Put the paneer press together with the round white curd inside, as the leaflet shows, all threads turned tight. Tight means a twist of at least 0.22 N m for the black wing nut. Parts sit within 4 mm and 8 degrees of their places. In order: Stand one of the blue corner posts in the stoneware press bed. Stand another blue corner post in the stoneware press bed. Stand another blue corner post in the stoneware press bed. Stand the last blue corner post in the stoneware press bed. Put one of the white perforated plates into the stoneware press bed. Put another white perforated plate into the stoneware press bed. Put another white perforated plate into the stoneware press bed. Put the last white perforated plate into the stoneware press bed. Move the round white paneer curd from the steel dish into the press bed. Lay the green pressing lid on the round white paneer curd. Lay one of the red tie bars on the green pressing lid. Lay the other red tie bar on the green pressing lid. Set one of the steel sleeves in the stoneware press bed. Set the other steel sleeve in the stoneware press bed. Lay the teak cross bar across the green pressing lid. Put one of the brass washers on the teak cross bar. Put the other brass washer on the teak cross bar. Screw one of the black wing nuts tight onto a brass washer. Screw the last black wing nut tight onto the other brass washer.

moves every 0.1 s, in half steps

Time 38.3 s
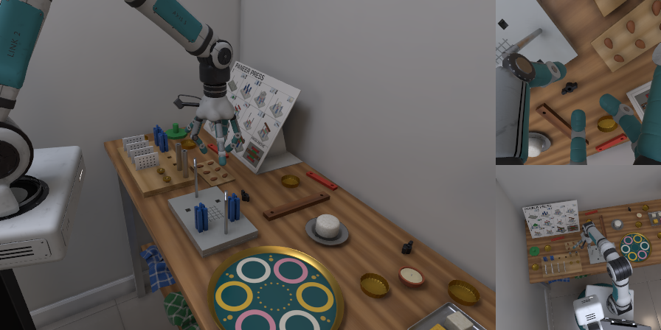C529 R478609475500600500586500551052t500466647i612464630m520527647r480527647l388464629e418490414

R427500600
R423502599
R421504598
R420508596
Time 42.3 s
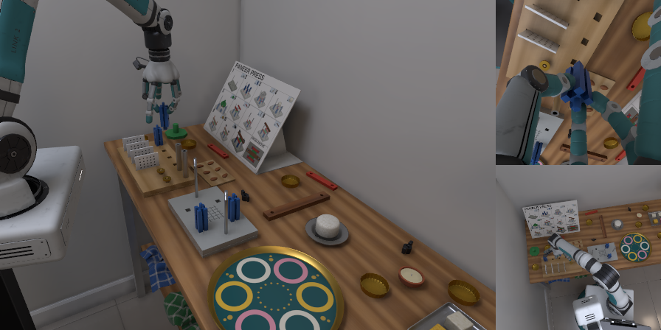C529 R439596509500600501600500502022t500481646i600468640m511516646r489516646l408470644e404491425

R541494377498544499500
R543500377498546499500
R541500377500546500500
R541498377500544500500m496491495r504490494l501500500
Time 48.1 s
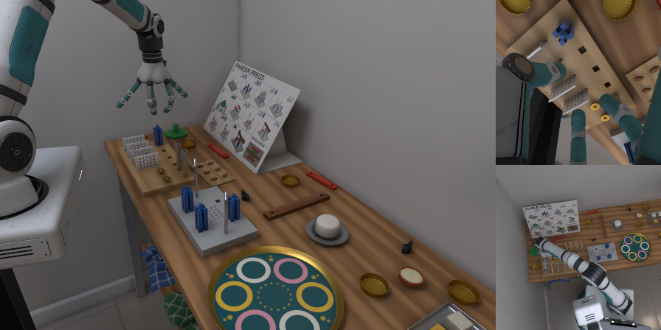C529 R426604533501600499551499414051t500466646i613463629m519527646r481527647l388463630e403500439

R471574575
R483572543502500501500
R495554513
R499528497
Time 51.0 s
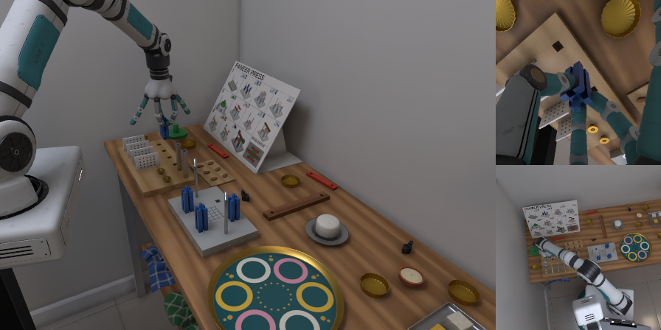C529 R433616532500600500551500414021t500480646i599468640m510515646r490515646l404469642e407505445

R591492413i493502504
R588496410
R584496404i495502502
R578498397
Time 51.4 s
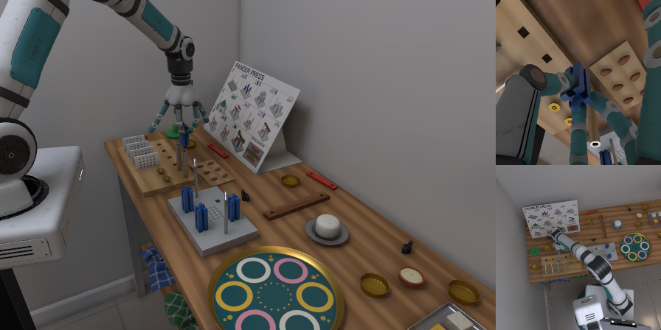C529 R453615513500600500551501414021t500480646i592470644m510515646r490515646l402468641e414499435

R568498391
R560496388
R555496386m497490495r503491495
R550498382
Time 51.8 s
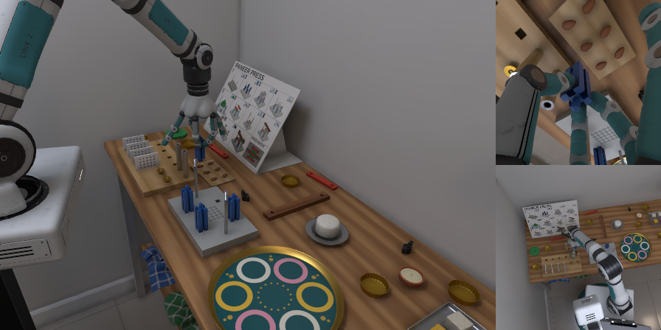C529 R466615493500600501551501414021t500480646i589471645m510515646r490515646l402468641e417493423

R546498381
R542498379
R542502381
R539506388t500513493r502491496
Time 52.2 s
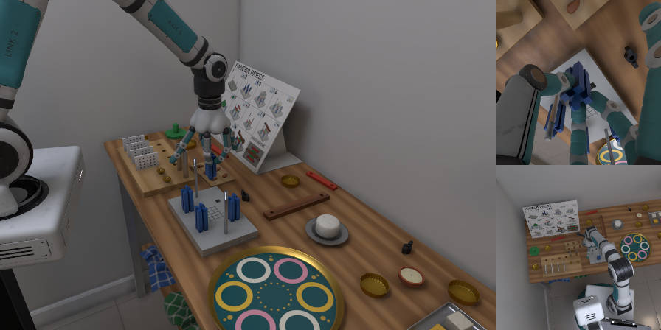C529 R478615464500600501551501414021t500480646i589471645m510515646r490515646l402468641e418489411

R528516421
R515524456
R505522482
R500512494
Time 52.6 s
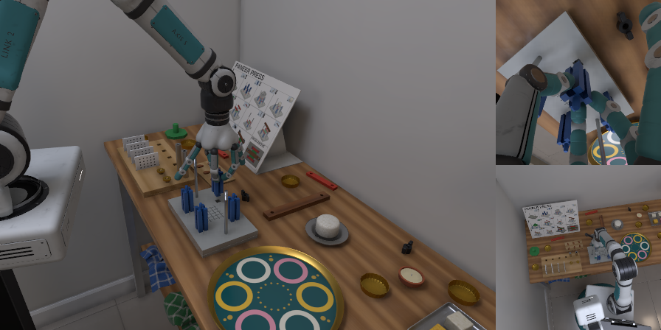C529 R483620453500600500551500414021t500480646i589471645m510515646r490515646l402468641e420489408

hold
hold
hold
R500504496503500499500
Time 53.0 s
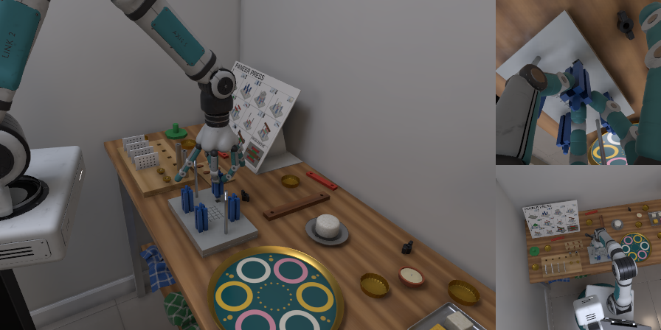C529 R483620453500600500551500414021t500480646i589471645m510515646r490515646l402468641e420489409

R500510496504498500500
R500510496m498489495r501490496
R497508497502500501500
R497508497
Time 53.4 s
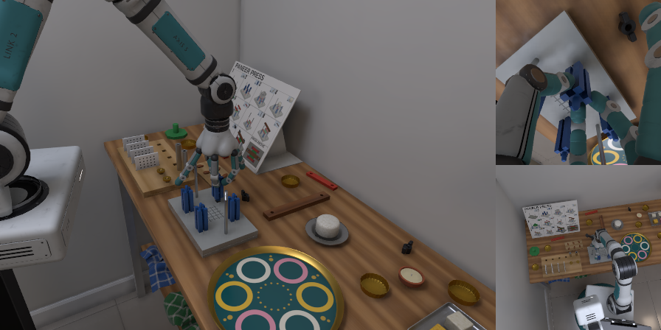C529 R483623452500600502551502414021t500480646i589471645m511515646r489514646l402468641e421490409

R499510497
R499514497
R499518497
R499512497
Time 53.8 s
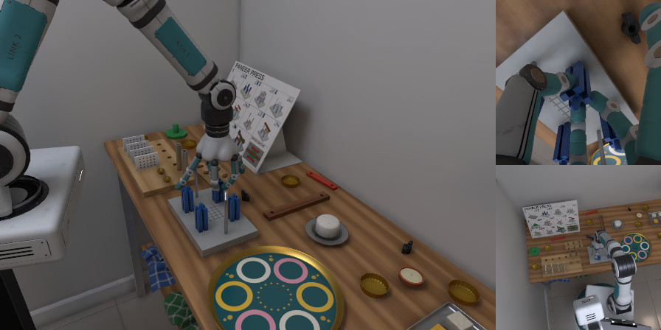C529 R483627452500600502551502414021t500480646i589471645m511515646r489514646l402468641e423491410

R498504499
hold
hold
Rt500510495m498492497r501493497l499500499
R499498497t500503498m500497499r500497499
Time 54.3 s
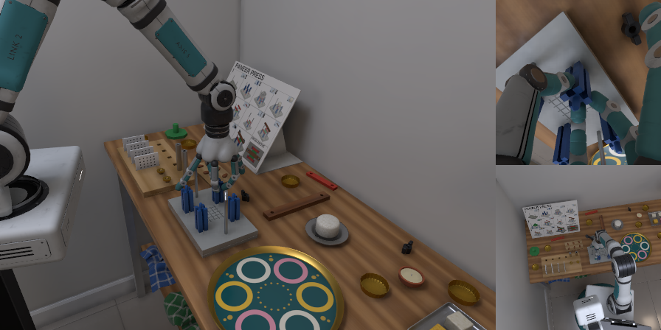C529 R483627452500600502551502414021t500480646i589471645m511515646r490514646l402468641e424491410

Rt500499500m501500500r499500500l499500500
Rm500501500r499501500
Rm501501500
Rt500499500m501501500r499501500
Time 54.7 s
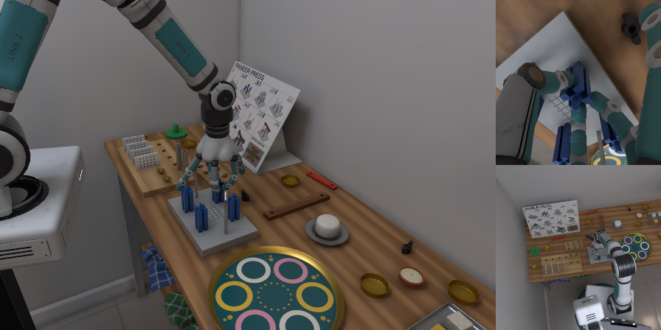C529 R483627452500600502551502414025t500478646i589471645m511516646r489516646l402469641e424491410

R499496497t500497500i502499499m503503500r497503500
R499492497t500495500m504504500r496504500
R499480497t500497500i504499498l498499499
R498462499t500499500i512496493r498503500l492497494
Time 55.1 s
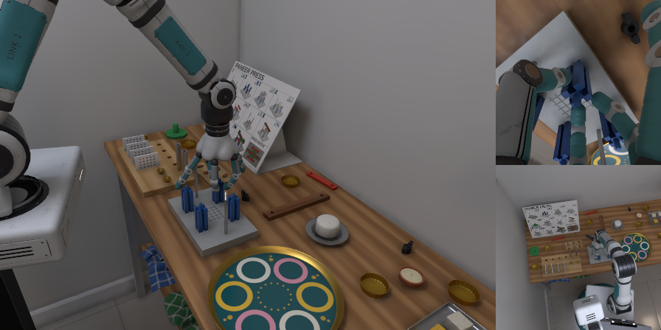C529 R483625452500600502551502414033t500474646i591470644m514519646r486519646l401468641e423491409

R496428500i516495490l491497493
R490400505l490496491
R468396522i509497493m500501500
R446412541i507498494l494498495
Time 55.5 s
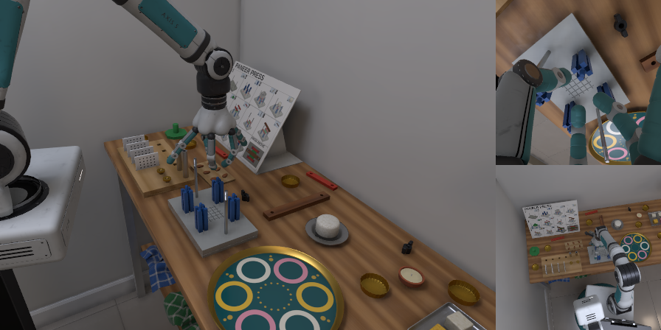C529 R481609453500600503551502414035t500474646i606466635m515520646r485521646l392465633e412485403

R424440559i506498495
R411468569497500501500i504499497
R405486573i502499498
R405496575
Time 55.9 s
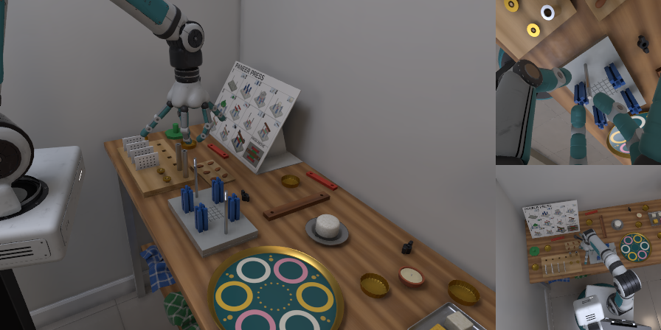C529 R464598467500600501551501414036t500474646i612464630m515521646r485521646l387463629e403483402

R405500575
R405500575
R405502575i501500500
R405510575
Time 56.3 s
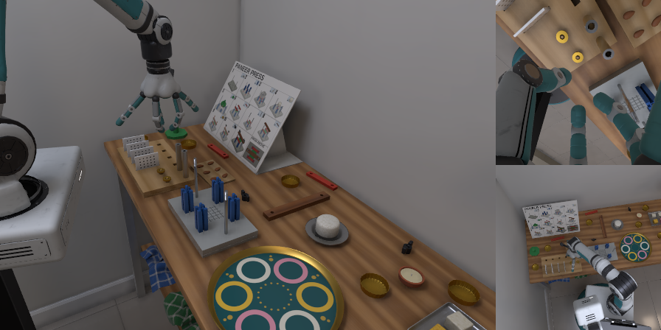C529 R440598485501600501551500414036t500474646i613463629m515521646r485521646l387463629e400484407

R411534569499502502500
R425560561
R450586541
R474600518
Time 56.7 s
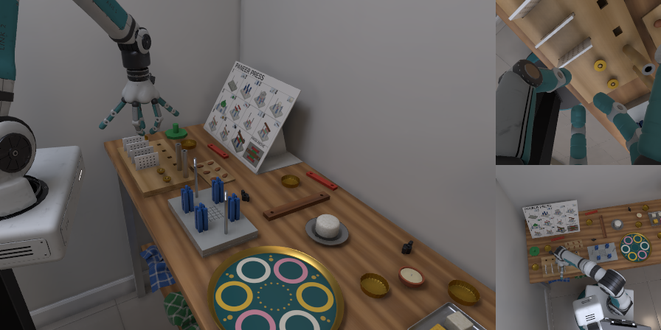C529 R425607498500600500551499414036t500474646i613463629m515521646r485521646l387463629e399488419

R492584505
R498554499
R501524496
R501506496
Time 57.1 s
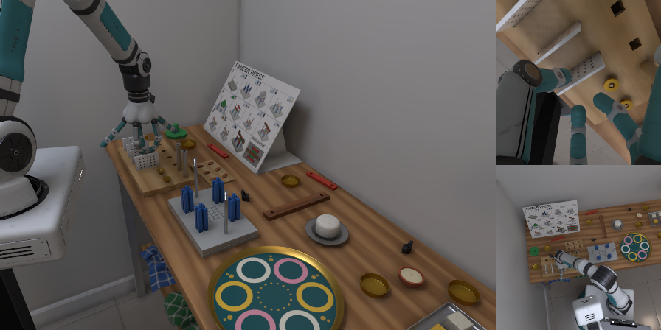C529 R423623499500600500551500414036t500474646i613464629m515521646r485521646l387463629e401491427

hold
hold
hold
R499508497t500502500m500499500
R501518498t500505500m498496500r502497500
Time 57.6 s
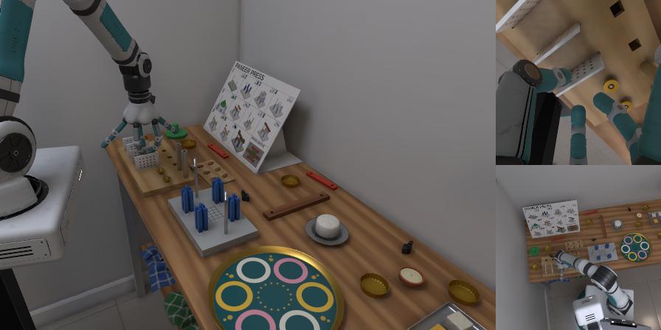C529 R423624499500600500551500414035t500475646i613464629m515521646r485521646l387463629e402492427

R501520498498500499500
R501518498t500505500m497496500
R499514497t500505500m497496500r502497500
R499512497t500505500r502497500
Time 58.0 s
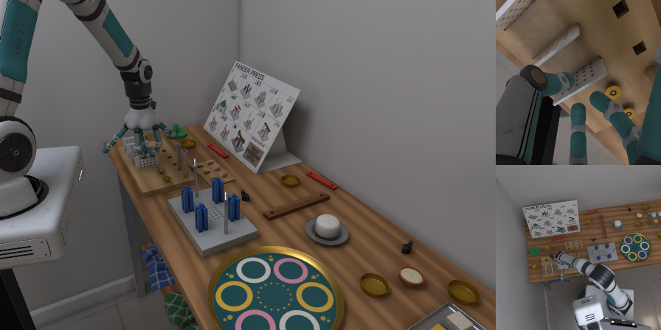C529 R423628499500600499551499414025t500481647i613464629m512517646r487518646l387463629e402493430

R499510497t500505500m497496500r502497500
R499508497t500505500m497496500r502497500
R501506498t500505500m497496500r502497500
R501506498t500505500m497496500r502497500
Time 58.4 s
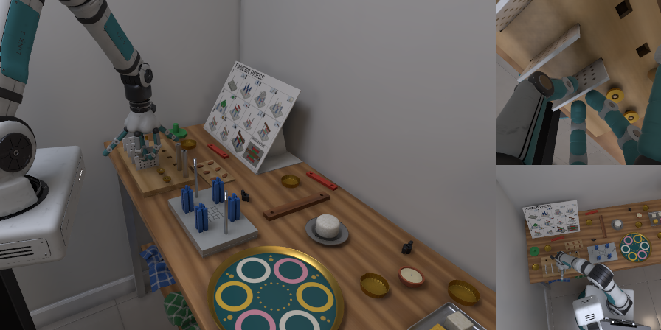C529 R423631499500600499551499414016t500486647i613464629m510513647r489515646l387463629e403494431

Rt500505500m497496500r503496500
R499502497t500505500m497496500
Rt500505500m496496500r503496500
Rt500501499m499499499r503496500
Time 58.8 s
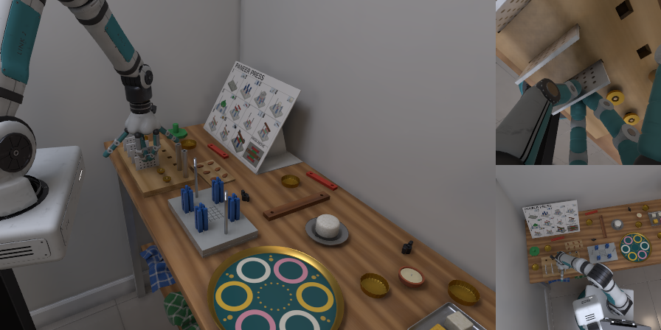C529 R423632499500600500551499414007t500492647i613464629m507509647r492511647l387463629e403495432

Rt500500499r503496500
Rr504495499
Rt500503499m498497499r502498499
Rt500507496i498500501m495494497r503496496l501500501
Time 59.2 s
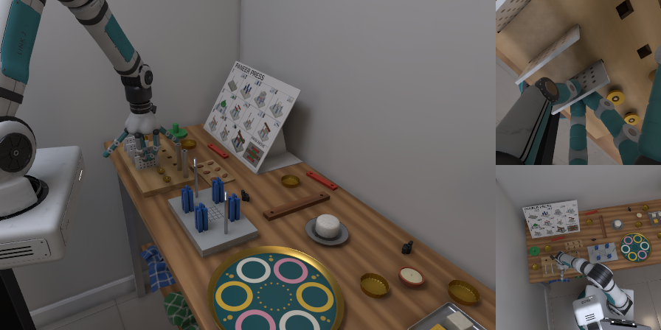C529 R423632499500600499551499414005t500491647i613464629m507509647r493509648l387463629e403495432

R499496497t500511494i495501504m493492495r505493494l505502504
R499482497t500512493i494502505m493491493r507492493l507502506
R499462497i494502505
R501432498i494502505l506502505
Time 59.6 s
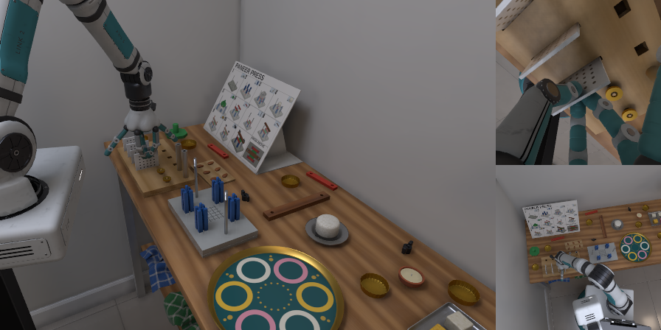C529 R423628499500600500551499414003t500493646i607465634m506508647r494508646l393465634e402493430

R501406498499500502500t500510494i494502505l506502505
R499386497i494502504r506492495l506502505
R502380494499500502500i494502504l506502504
R517384479499500502500i494502504l502501502
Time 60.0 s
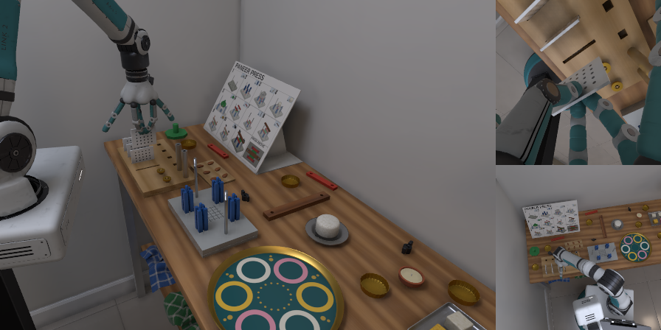C529 R423605499499600500551500414003t500493646i600467639m506508647r494508647l400467640e399487417

R534398457497500503500i493502504
R554428433i493502504m493491494l502501501
R571458416
R579482406497500501500i496501502
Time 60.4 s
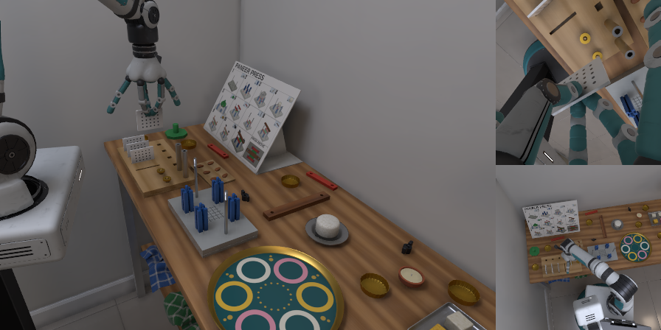C529 R435589486498600499550500414003t500493646i593470644m506508647r494508647l403469641e397483403

R580494404i497501501l503501502
R580498404497500501500
R580500404497500501500
R580500404497500501500
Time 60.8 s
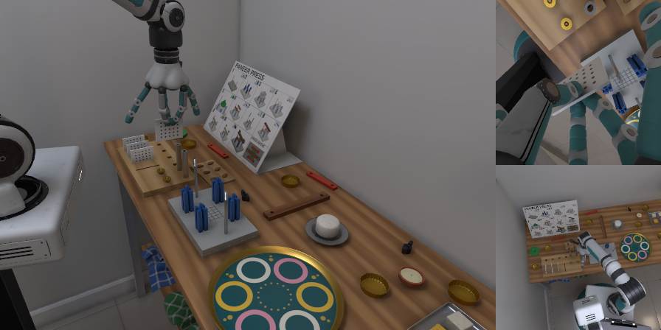C529 R452588466496600498550500414003t500493646i590471645m506508647r493508647l405469643e396482396

R580500404497500501500
R581500402497500501500
R581504402
R579514406497500501500
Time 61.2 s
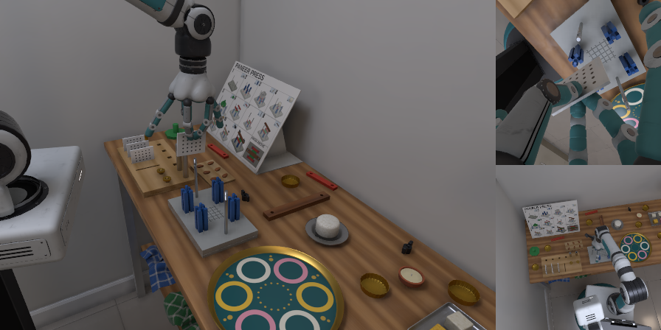C529 R470588445494600497550500414003t500493646i590471645m506508647r493508647l406470643e399482393

R575530411
R561558425
R545580444498500499500
R525576469
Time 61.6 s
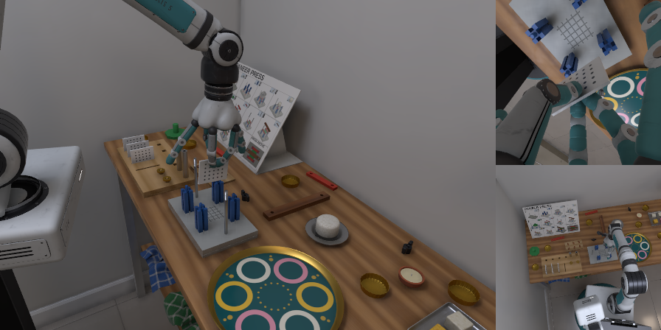C529 R483599430493600496550500413003t500493646i590471645m506508647r493508647l406470643e409484396

R509554488498498499500
R499526497
hold
hold
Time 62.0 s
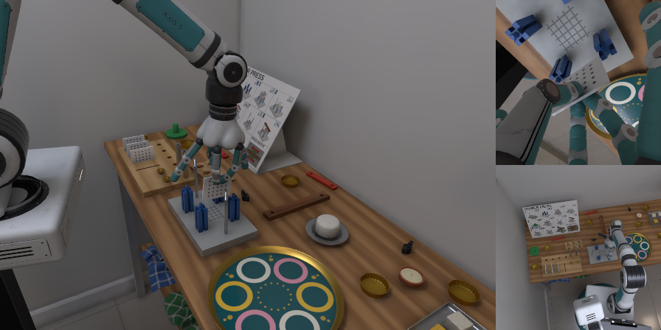C529 R484607429493600495551500414003t500493646i590471645m506508647r493508647l406470643e413485397

hold
R501504498499502497500
R500510500
R498510499499500497500
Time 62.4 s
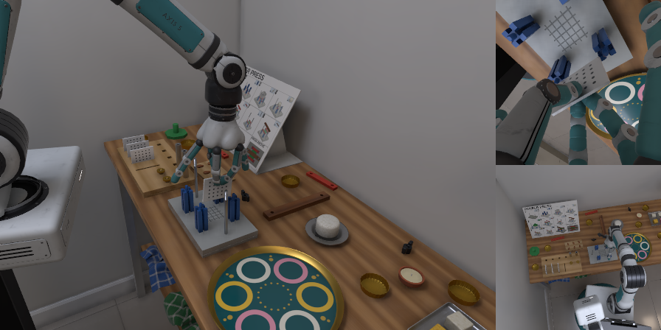C529 R485608429494600495550498414003t500493646i590471645m506508647r493508647l406470643e414485398

R499508497
R499506497
R499506497
R499506497t499510494i499500501m492491493r507493494l499500499
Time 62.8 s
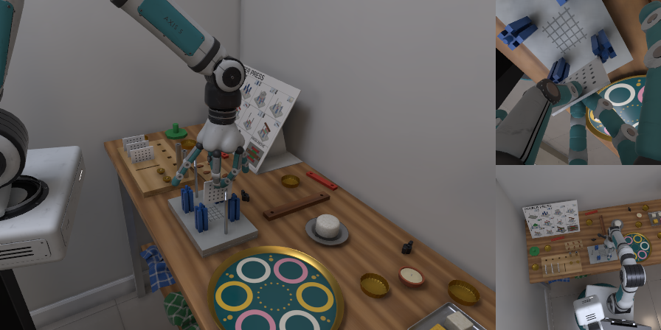C529 R485610429495600494550498414003t500493646i590471645m506508647r493508647l406470643e415485398

R501506498
R503504499
R501504498t499510494r506493495l502500501
R497506497501500496500
